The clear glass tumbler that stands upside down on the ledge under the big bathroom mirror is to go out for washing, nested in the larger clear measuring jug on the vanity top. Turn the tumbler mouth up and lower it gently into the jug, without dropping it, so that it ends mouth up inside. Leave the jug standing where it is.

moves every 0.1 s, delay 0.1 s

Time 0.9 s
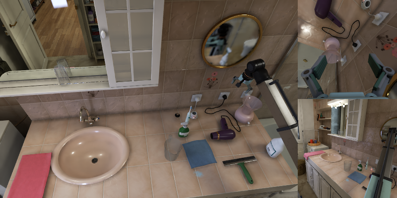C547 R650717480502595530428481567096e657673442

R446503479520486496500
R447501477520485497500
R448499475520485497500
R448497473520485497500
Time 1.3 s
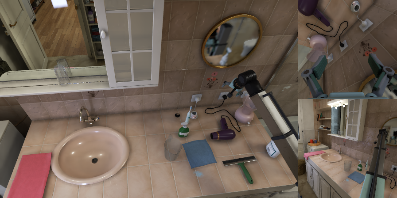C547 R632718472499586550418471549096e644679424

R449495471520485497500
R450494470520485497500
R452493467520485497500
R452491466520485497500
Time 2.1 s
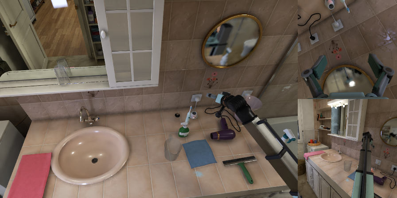C547 R601712450481557580407464504096e626690387

R458486453520485498500
R459485451520484498500
R460485449519484498500
R461484446519484498500
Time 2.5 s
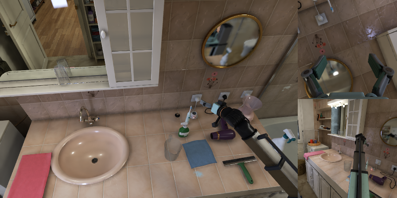C547 R587708434468539586407469480096e622695369

R463484444519485498500
R465484442520485499500
R467484440520484499500
R469484437520484499500
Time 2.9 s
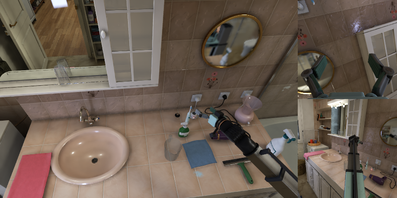C547 R576702415454521586412477458096e620701352

R471484435519484499500
R473484434519485500500
R476485435518485500500
R479487436518486500500
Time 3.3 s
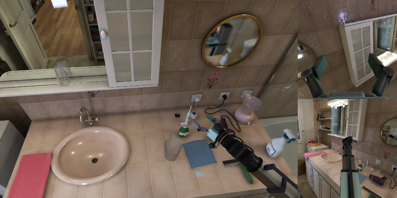C547 R567697394439504580421489440096e621705336

R483489441516487500500
R487491449514489500500
R491493464510492500500
R495496480
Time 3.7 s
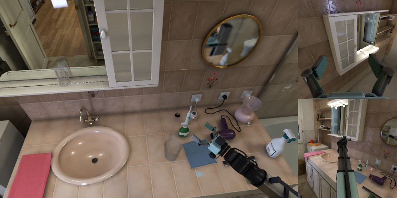C547 R563694376430491571429499430096e623709325

hold
R499500498
hold
hold
hold
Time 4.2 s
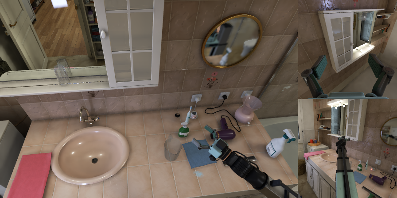C547 R562693374429490569430501428096e623709324

B502500499
B505500498
B509500497
B513500496
B517500494
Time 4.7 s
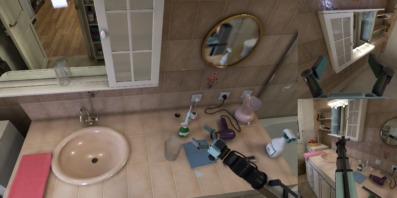C547 R560693375429490570430501429096e620709325

B520501493
B523501491
B527500490
B531501489
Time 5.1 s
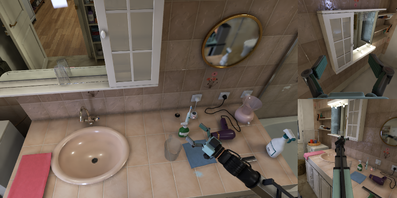C547 R554693378431490571428501430096e611709327

B534502488
B537502487
B540502486
B543503485
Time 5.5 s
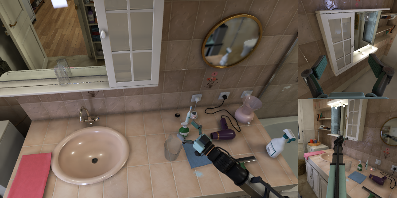C547 R543693383433490574426500433096e598709329

B546504484
B549505483
B553506482
B555506481
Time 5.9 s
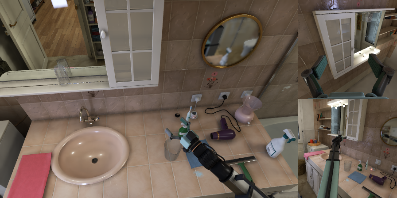C547 R528693389437490577422501437096e580709332

B557507480
B560509479
B562511478
B564512478
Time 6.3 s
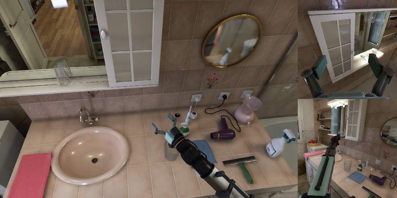C547 R511693395442490581419501442096e559709336

B566513477
B568515476
B569516476
B569518476
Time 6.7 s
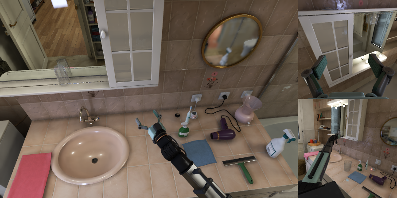C547 R491693402448490585415501448096e535709339

B570520475
B571521475
B572522475
B572524475
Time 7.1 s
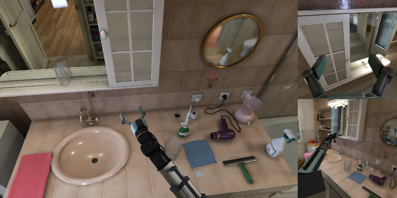C547 R471694409454490588411501454096e509709342

B572526474
B571527474
B571529475
B570530475
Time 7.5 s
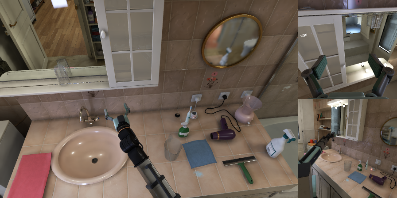C547 R450694415461490592408501461096e483709345

B569531475
B567532475
B566532475
B564533475
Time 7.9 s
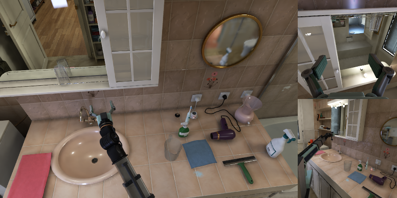C547 R431693419468490594405501468096e459709347

B562534476
B561534476
B558535477
B556535478
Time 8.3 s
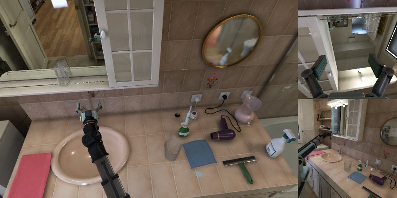C547 R413694424476490596403501476096e436709349

B554534479
B551534479
B548533479
B545532480
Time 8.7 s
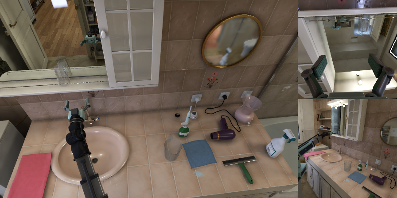C547 R398693426482490598402501482096e417709350

B543532481
B540531483
B538529484
B535528484
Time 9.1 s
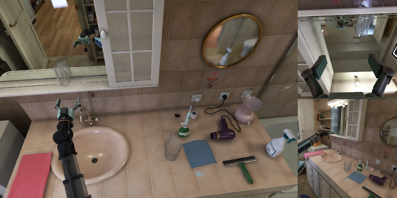C547 R385693427488490599401501488096e401709350

B532527485
B529524487
B526522488
B523521489
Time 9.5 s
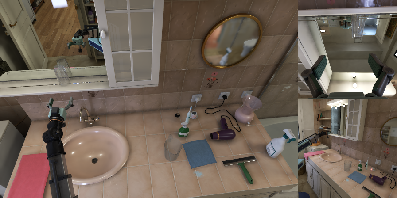C547 R376694428492490599400501492096e389709350

B521519490
B518516491
B515514492
B513512494
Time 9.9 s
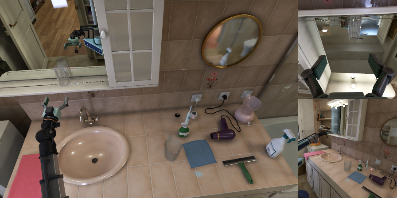C547 R371693428495490599400501495096e381709350

B510510495
B507507496
B505504498
hold
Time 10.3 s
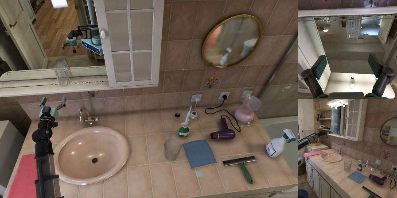C547 R369693429496490599400501496096e378709350

hold
hold
hold
hold
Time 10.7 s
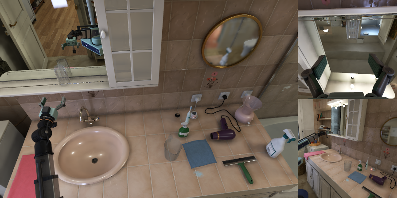C547 R368693428496490599400501496096e378709350

hold
hold
R498501510
R495502521
R491503538
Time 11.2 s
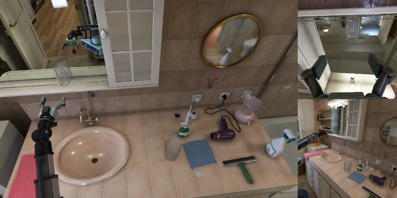C547 R368694431496490599400500496096e377709353

R488504550
R486504558500499500500
R486505560
R487505553
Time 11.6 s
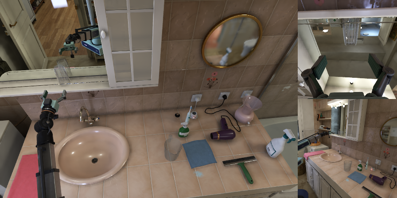C547 R363695448495490599400501495096e373710369

R490504542
R494502526
R497501513
hold
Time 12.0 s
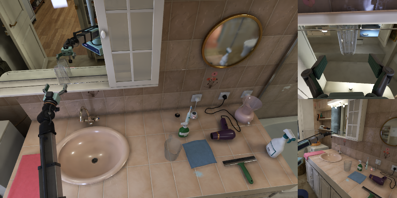C547 R361696459495490599400501495096e371710380

hold
hold
R500500509
R499500519
R498499532
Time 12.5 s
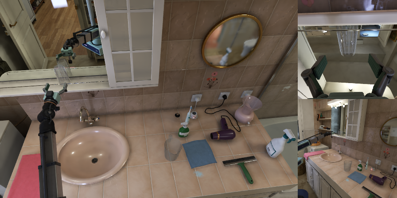C547 R360696461495490599400501495096e370710382

R498499541
R498499545
R498499545
R498500539
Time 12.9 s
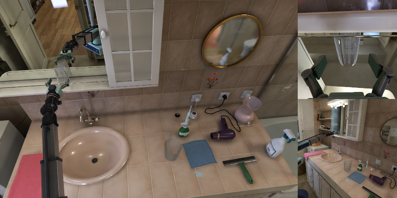C547 R360695475495490599400501495096e369709396

R499499533
R499500526
R500499521
R500500513
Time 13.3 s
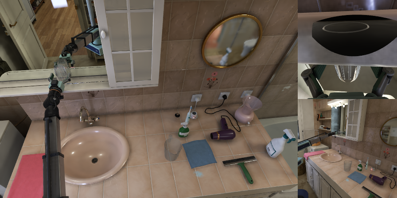C547 R359695486495490599400501495096e368708405

R500499507
hold
R499500501500500500460
R500500500500500500460
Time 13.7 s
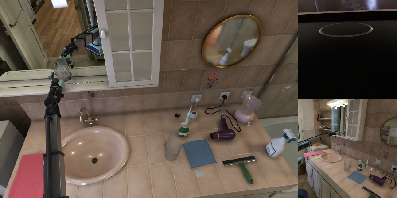C547 R359695487495490599400501495096e368708407

R500500500500500500460
R500500500500500500460
R500500500500500500460
R500500500500500500490
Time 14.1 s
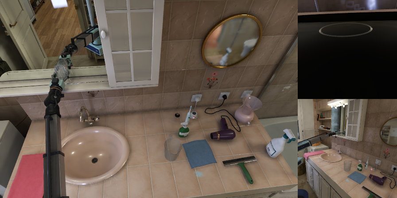C547 R359695487495490599400501495065e368708407

R500498500500500500490
R500490499500500500490
R500480498
R500471497
R500469498
R500478499
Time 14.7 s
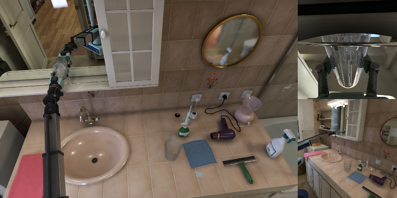C547 R359689486495490599400501495065e368702407

R500487499
hold
hold
hold
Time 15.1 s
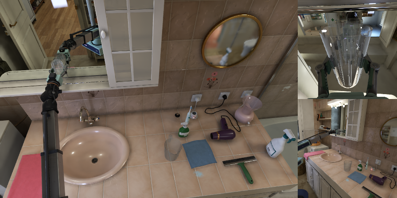C547 R359685486495490599400501495065e368699407

R501499489
R501498476
R501497457
R502496443
